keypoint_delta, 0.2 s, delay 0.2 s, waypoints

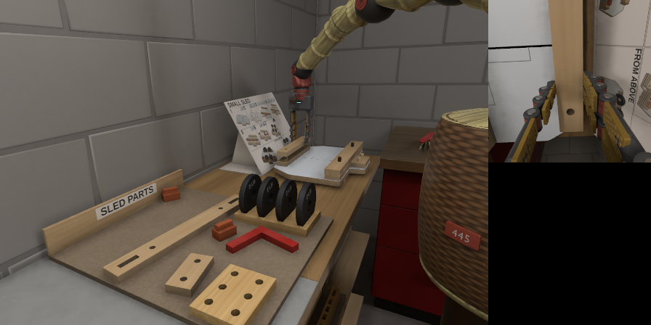R 226 299 1294, -1 100 -1, -87 0 49, 39. Base. Camera 390, -1 29 96, 100 3 0

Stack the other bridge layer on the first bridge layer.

R500510500466500519534500481 B500500500
